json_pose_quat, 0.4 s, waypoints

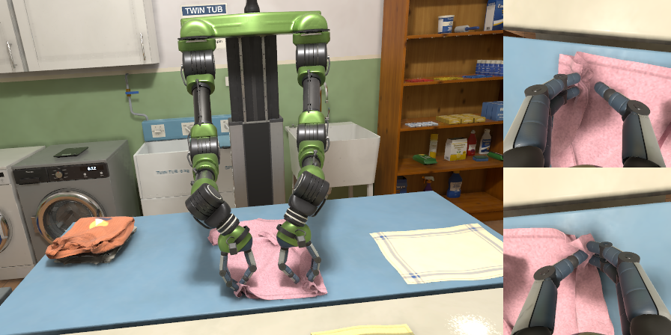R 734 -138 880, 25 0 -97, 0 -100 0, 0, tips 0 -7 144, 12 7 146, -12 8 146. L 737 33 884, 25 15 -96, 2 -99 -14, 20, tips 0 19 145, 12 -18 147, -12 -18 147. Base. Camera 1541 -138 1458, -95 6 -31, 8 99 -6
{"right": {"position": [0.734, -0.138, 0.880], "rotation": [0.000, -0.992, -0.002, -0.126], "gripper": 0.000, "thumb": [0.000, -0.007, 0.144], "index": [0.012, 0.007, 0.146], "middle": [-0.012, 0.008, 0.146]}, "left": {"position": [0.737, 0.033, 0.884], "rotation": [0.073, -0.990, -0.002, -0.124], "gripper": 0.020, "thumb": [0.000, 0.019, 0.145], "index": [0.012, -0.018, 0.147], "middle": [-0.012, -0.018, 0.147]}, "base": [0.000, 0.000, 0.000]}

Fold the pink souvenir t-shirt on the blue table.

{"right": {"position": [0.733, -0.139, 0.880], "thumb": [0.000, 0.018, 0.129], "index": [0.012, -0.013, 0.136], "middle": [-0.012, -0.012, 0.136]}, "left": {"position": [0.729, 0.005, 0.891], "rotation": [0.006, -0.993, 0.001, -0.120], "gripper": 0.021, "index": [0.012, -0.017, 0.146], "middle": [-0.012, -0.019, 0.147]}}
